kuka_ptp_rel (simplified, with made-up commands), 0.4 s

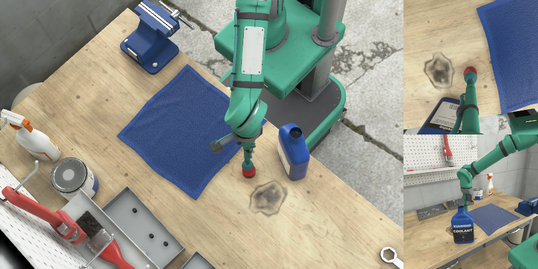R joints -37 7 12 101 -18 65 -157, 459 301 955, 6 4 -100, -6 -100 -4, 40. Torso joints 500. Camera 817 675 2413, -21 -34 -92, -69 71 -10

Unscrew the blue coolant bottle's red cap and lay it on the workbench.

PTP_REL {A1 3.22, A2 -12.07, A3 -1.83, A4 6.24, A5 1.04, A6 -3.72, A7 -2.08}
